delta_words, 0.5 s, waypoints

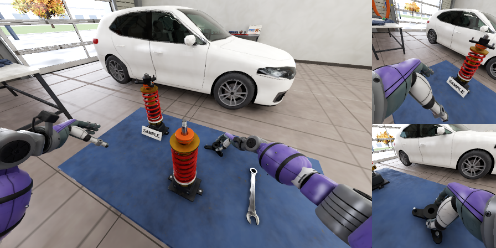R 174 544 452, -61 79 7, 11 0 99, 22, tips 15 21 124, 15 72 126, 6 44 69, -10 40 61. L -306 316 311, 49 77 42, 66 -1 -75, 96, tips 15 12 123, 21 -105 124, 4 -106 126, -12 -107 122. Base. Camera 1266, 0 65 76, 100 0 0

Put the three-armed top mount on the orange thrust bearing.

R up 12 close 15t502518496i502481495m500501495r500501496 L right 0t499501500i500499499m500499500 B500500500
